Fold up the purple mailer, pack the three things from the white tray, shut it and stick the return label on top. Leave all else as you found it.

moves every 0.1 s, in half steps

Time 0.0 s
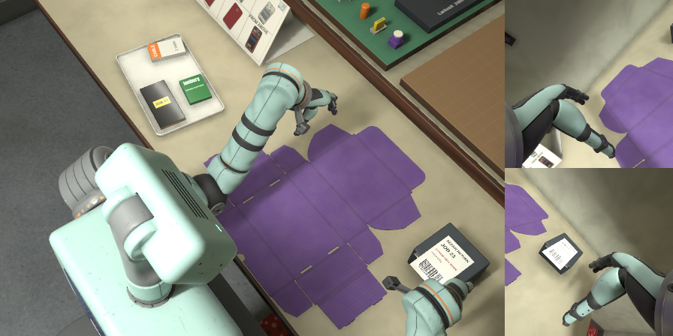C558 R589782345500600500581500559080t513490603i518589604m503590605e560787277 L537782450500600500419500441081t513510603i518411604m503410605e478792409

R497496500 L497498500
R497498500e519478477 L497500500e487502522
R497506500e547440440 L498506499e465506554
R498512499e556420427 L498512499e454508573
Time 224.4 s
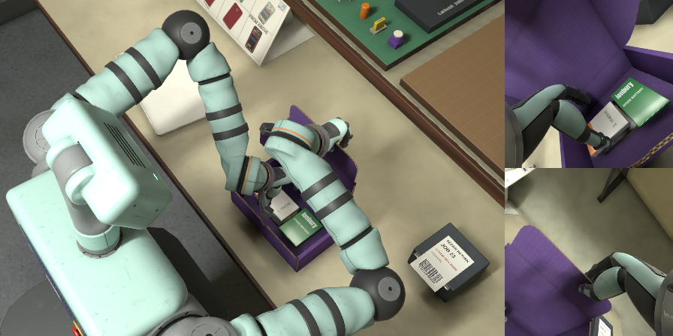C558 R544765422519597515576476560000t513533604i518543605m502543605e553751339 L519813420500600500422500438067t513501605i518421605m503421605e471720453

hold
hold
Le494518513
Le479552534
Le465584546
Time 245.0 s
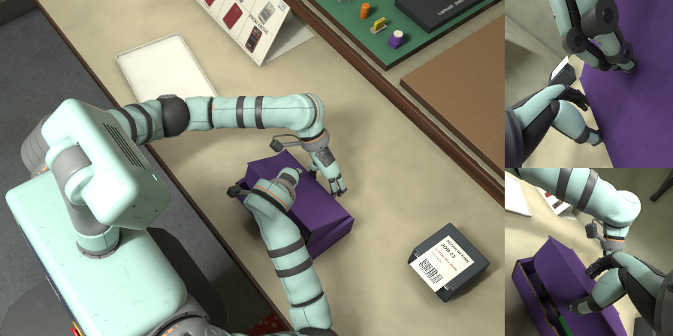C558 R519799415498599515554489584052t513506604i517571606m504571605e532794328 L544816428500600500431500573050t512492605i517429605m503429606e458780451

Rt496513499
Rt496512499 Lt505501500
hold
hold
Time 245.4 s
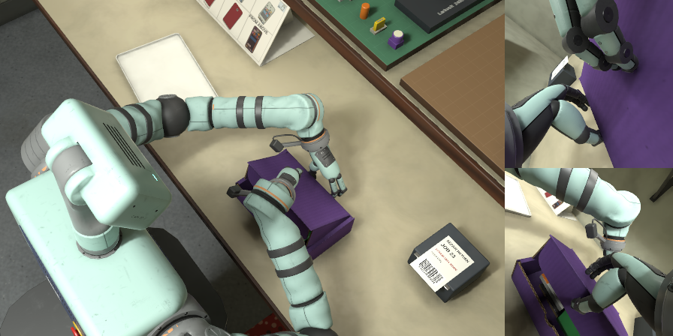C558 R519799415498599515554488584049t512509604i517571606m504571605e532794328 L544816428500600500431500573050t512492605i517429605m503429606e458780451

hold
hold
R500500500501500498500t497509500 Lt505501500i501500500
R495508497507500490500
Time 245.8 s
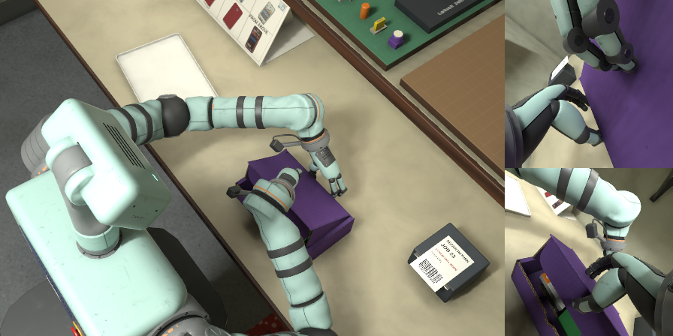C558 R519799415498599515554488584048t512510604i517571606m504571605e532794328 L544816428500600500431500573050t512492604i517429605m503429606e458779451

R491518491513498482500t498508500
R488520489517498480500t499507500 Lt505501500
R486518488517500480500t499505500
R486520488514500480500t499504500i501498500
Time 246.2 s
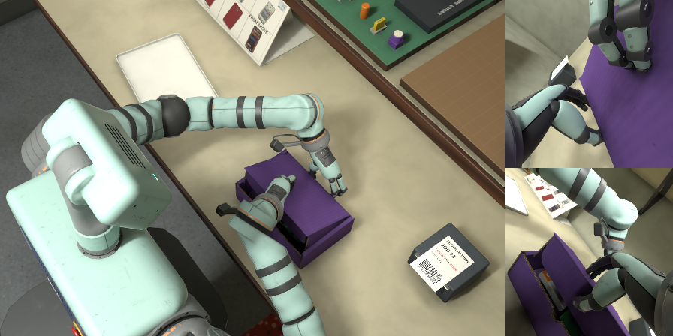C558 R517804413514595527550470581047t511512605i517573606m504571605e531797321 L544816428500600500431500573050t513492604i518430605m503429606e458780451

R485518490513500482500t499503500
R489510492t499502500i501497499m500499500
R495502497504498498500
R498500499t500502500i500496500
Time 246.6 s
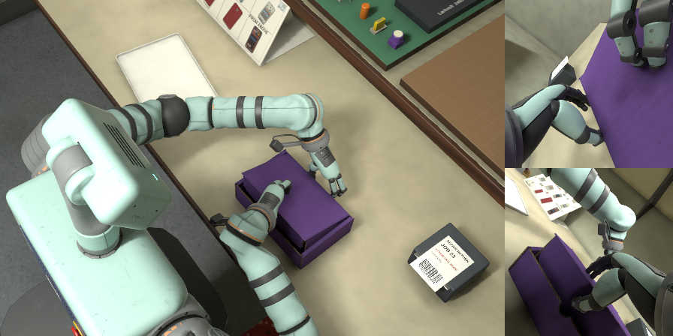C558 R516806412519593531548463580049t512511605i518572605m504572605e530799318 L544816428500600500431500573051t514493604i518430605m503429606e458780451

R498498499500500500500t500502500i500496500m500498500
R498498499t500502500
Rt500502500 Lt503500500
Rt500502499i500496500
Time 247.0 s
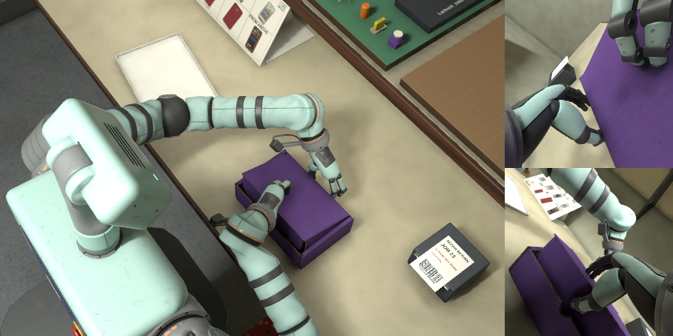C558 R516806412519593531548463580050t512509605i518571605m504571605e530799318 L544816428500600500431500573051t514493604i518430605m503429606e458780451

hold
Li499499499
hold
Lt502499500
Ri499496500
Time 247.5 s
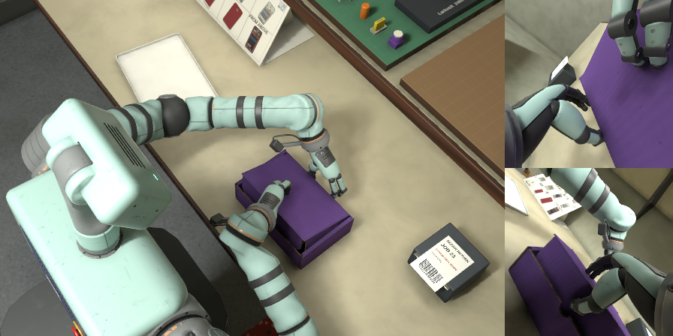C558 R516806412519593531548463580051t513507604i518571605m504571605e530799318 L544816428500600500431500573051t514493604i517429605m503429606e458780451

R498500489501498498500 Li500501501
R497500476502498497500
R490504473m500498499
R482506477 Lt499500500
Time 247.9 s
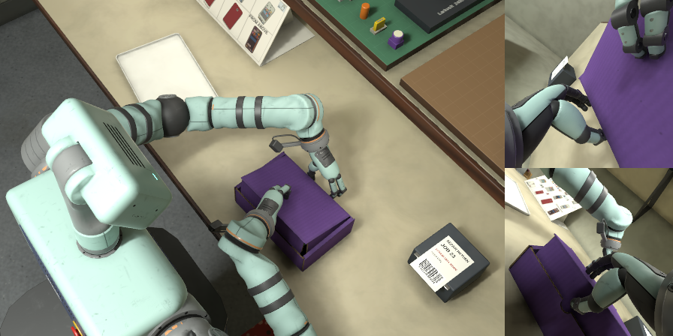C558 R515806408520592533547461580049t513509604i517571605m503571605e530800314 L544816428500600500431500573050t515492604i517430605m503429606e457780451

R480514483t499502501i500496501 Lt498500500
R484522489e501502488
R489526492t500499500
R493524495t501498500i501497500 Lt499500500
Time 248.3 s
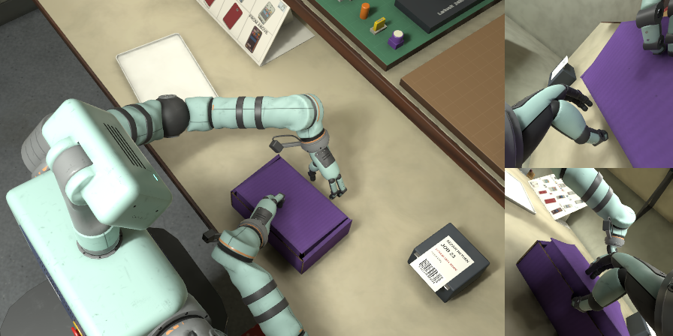C558 R512811406520592533547461580046t512511605i517570606m503570605e529801311 L544816428500600500431500572050t513492604i517430605m503429606e457780451

R495522497t501497500
R497518498m500499501
R498510499
R498502499i500499500m500500501
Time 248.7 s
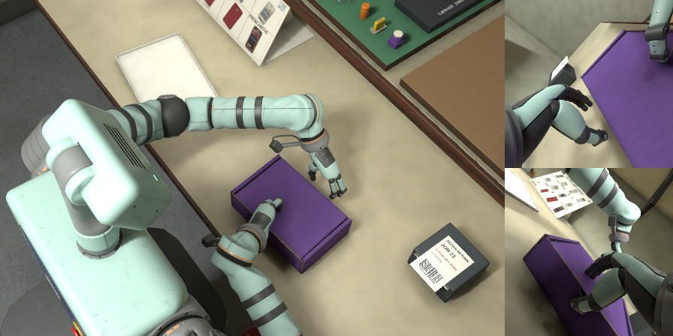C558 R512814406521592533547461580049t513508605i518569606m503570605e528801310 L544816428500600500431500572050t513492604i517430605m503429606e457780451

hold
hold
R497484498t500501500i500498500m500498501 L500476500t500502500i500498500m500499500
R495468497t500507499i500493499m500493500 L495456507500498500500t500507500i500493500m500493500
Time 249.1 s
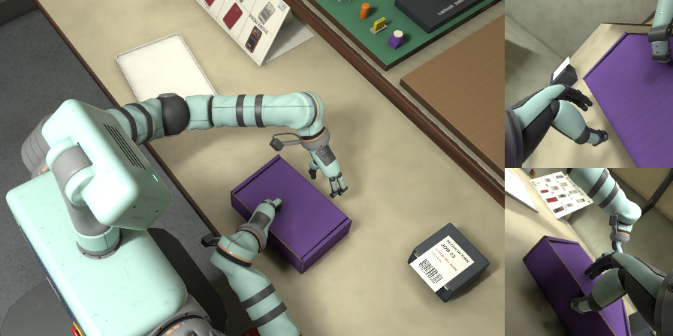C558 R511812405520592533547462580048t513508605i518568606m503570606e528802310 L544813428500600500431500572051t513492604i517429606m503429606e458779452

R487464498501502498500t500512500i500490500m500488500 L467450523500496500500t500513500i500487500m500488500
R484464498503504495500i500495500m500494500 L433454536500492500500t500513500i500487500m500487500
R510452500509510491500t500504500i500495500m500494500e500498514 L407466535500490500500
R547440499512514489500t500503500 L394482526500492500500
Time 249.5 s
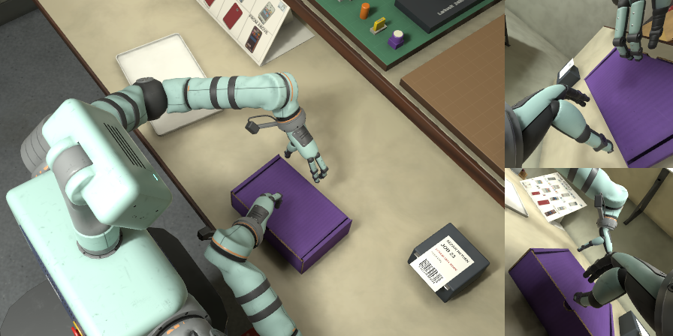C558 R513803405526590536549456575029t513519605i518560606m503561606e526803313 L528805435501600501426500568079t513506604i517415605m503415606e446777461

R576444492512516489500t500504499i500494499m500496499 L390490521499492502500
R594454485512516489500t500501500i500499500m500499500 L390494521499492502500
R602466476512514489500e550462457 L392494525499492502500e390500521
R601476468512514489500e549456444 L398494524499492502500
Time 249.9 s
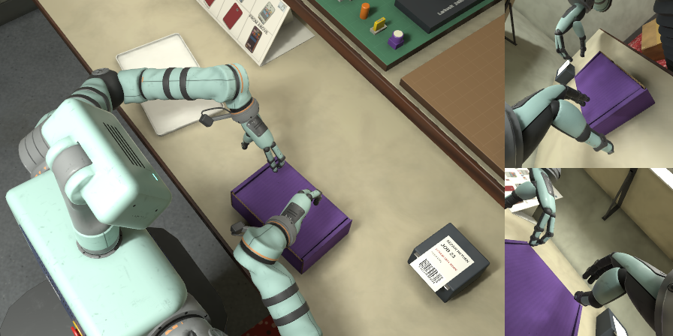C558 R531795403535585540553447566025t513520604i518558605m503558605e534796307 L508804440501600500423501563079t513507604i517415605m503415606e421778468

R598484461511516488500e538458436 L436496514
R597492456510514490500e528460429 L479498502
R597502449511514491500e518462422 L497498498
R593512441511514491500e508466423
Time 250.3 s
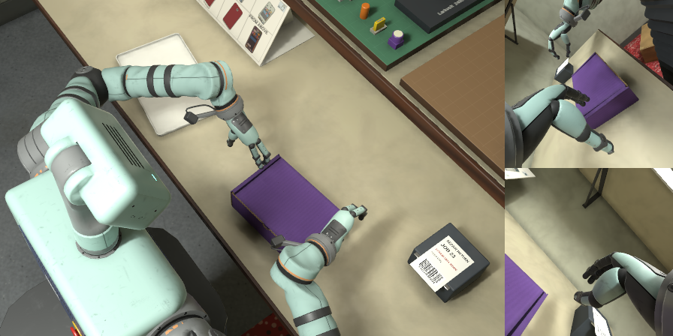C558 R556794392547577542555437554026t513520604i518558605m503559606e541787291 L499804442501600500422500562079t513507604i517415605m503415606e413777469

R586520436510514490500e498470423
R582526433510514490500e491474430
R577530432510512490500e486478436
R574536432509512491500e482484446
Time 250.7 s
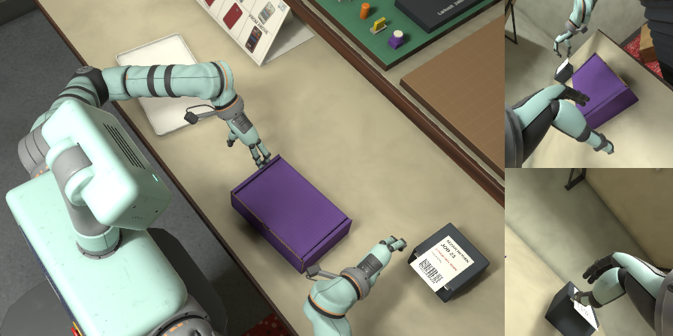C558 R575800377556571543555429544026t513520604i518558605m503559606e540781275 L499804442500600500422500562079t513507604i517415605m503415606e413777469

R575542435507510493500e481488457
R569542441507508493500e483494469
R541524463505506496500
hold
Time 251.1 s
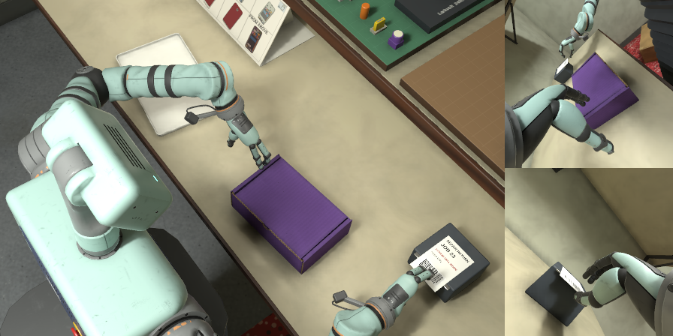C558 R587807367561567543555426538026t513520604i518558605m503559606e536779267 L500804442500600500422500562079t513507604i517415605m503415606e413777469

hold
R497496500
R499498502
R508504510
